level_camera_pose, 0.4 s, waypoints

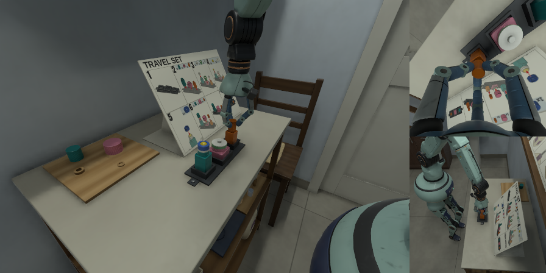R 92 250 523, 0 100 0, -97 -1 24, 19, tips 0 -16 146, 16 8 146, -16 8 146. Base. Camera 1144, 1 50 86, 100 -1 0
R523562381500600500403499524019t500500500i500500500m500500500 B500500500

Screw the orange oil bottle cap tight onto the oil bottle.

R523563381500600501453500588005t500512494i482493491m514490492
